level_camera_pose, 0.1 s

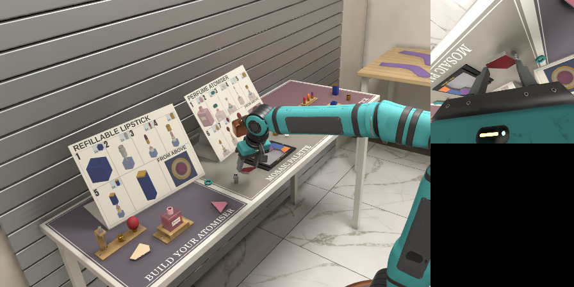R 42 748 1201, -24 93 29, -88 -8 -46, 58. Camera 1701, -5 47 88, 100 10 0
R510687550476593529412492454058

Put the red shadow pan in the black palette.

R513686558469590531430500429050
